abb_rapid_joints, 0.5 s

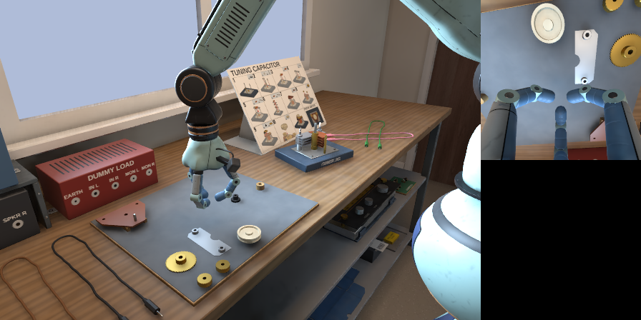R joints -29 38 101 -7 36 -20, 428 246 864, -1 -1 -100, 58 82 -1, 21, tips 0 -19 133, 16 9 133, -16 9 133. Torso joints 286. Base. Camera -57 641 1234, 64 -65 -40, -72 -69 -3
MoveAbsJ [-29.0,37.5,101.2,-6.7,35.8,-20.4], vmax, fine, tool0;
g_MoveTo 21.5;
Set_thumb [0.0,-18.8,132.9];
Set_index [16.0,9.2,132.6];
Set_middle [-16.4,9.4,132.7];
Set_torso [286.2];
Set_base [0.0,0.0,0.0];

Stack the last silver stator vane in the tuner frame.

MoveAbsJ [-33.2,43.0,96.3,-6.8,35.3,-20.0], vmax, fine, tool0;
g_MoveTo 21.7;
Set_thumb [0.0,-19.0,133.0];
Set_index [16.0,9.3,132.7];
Set_middle [-16.6,9.5,132.8];
Set_base [-0.1,-0.1,0.0];
